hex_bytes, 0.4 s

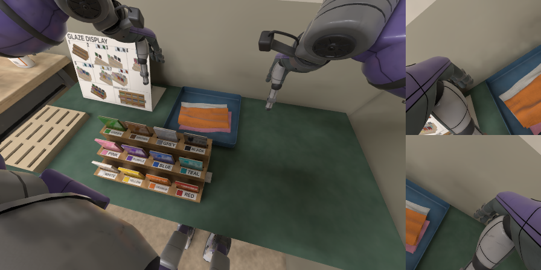R 188 256 306, 0 100 0, 30 0 96, 96, tips 15 -12 123, 21 106 124, 4 106 125, -12 107 122. L -152 245 396, 0 100 0, -21 0 -98, 96, tips 15 12 123, 21 -104 125, 4 -106 125, -12 -107 122. Base. Head 22 58. Camera 537, 0 85 53, 100 0 0

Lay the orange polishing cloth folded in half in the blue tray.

done
